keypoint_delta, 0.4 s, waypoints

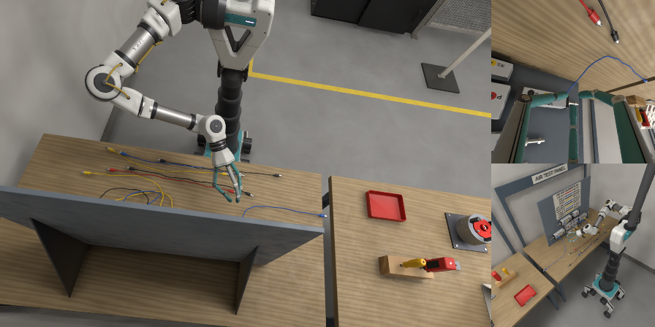R 95 1004 344, 36 61 -71, 92 -38 14, 25, tips 0 -19 199, 17 10 199, -16 10 199. Base. Camera 1964, 12 89 44, 99 -13 0

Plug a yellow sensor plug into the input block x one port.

R444513541572509547563508593t500499500i500500500m500500500 B500500500
